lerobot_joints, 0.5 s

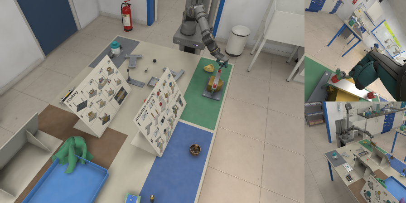R joints -23 50 9 53 37 49 -67, 556 379 152, 4 17 -98, 25 95 18, 0, tips 18 35 68, 16 30 101, 5 36 63. Torso joints 515. Base. Camera 1676 361 1032, -58 -26 -77, -40 92 -1
{"j1.pos": -22.5, "j2.pos": 50.4, "j3.pos": 8.8, "j4.pos": 53.3, "j5.pos": 37.2, "j6.pos": 49.4, "j7.pos": -67.1, "grip.pos": 0, "thumb_x.pos": 17.9, "thumb_y.pos": 35.2, "thumb_z.pos": 68.0, "index_x.pos": 16.2, "index_y.pos": 30.4, "index_z.pos": 100.6, "middle_x.pos": 5.2, "middle_y.pos": 36.3, "middle_z.pos": 62.8, "t1.pos": 515.4, "forward.pos": 0.0, "left.pos": 0.0, "turn_left.pos": 0.0}

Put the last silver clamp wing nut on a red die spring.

{"j1.pos": -23.0, "j2.pos": 49.6, "j3.pos": 8.1, "j4.pos": 50.5, "j5.pos": 36.0, "j6.pos": 52.1, "j7.pos": -64.5, "grip.pos": 0, "thumb_x.pos": 18.6, "thumb_y.pos": 37.0, "thumb_z.pos": 68.0, "index_x.pos": 14.2, "index_y.pos": 39.4, "index_z.pos": 104.6, "middle_x.pos": 5.2, "middle_y.pos": 36.3, "middle_z.pos": 62.7, "t1.pos": 515.4, "forward.pos": 0.0, "left.pos": 0.1, "turn_left.pos": 0.0}
